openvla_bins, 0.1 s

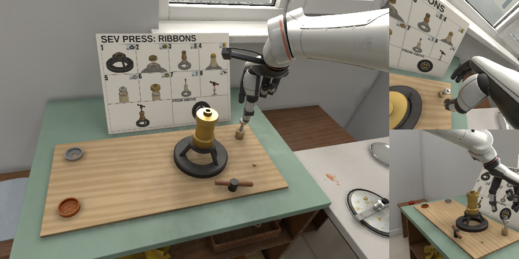R 154 -68 744, -9 76 64, 12 -63 76, 69, tips 21 21 177, 33 112 178, 9 112 178, -14 57 94, -30 56 84. Camera 559, 10 -75 -65

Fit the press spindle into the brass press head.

129 129 131 129 125 125 130 128 128 128 128 128 128 128 128 128 128 128 128 128 128 128
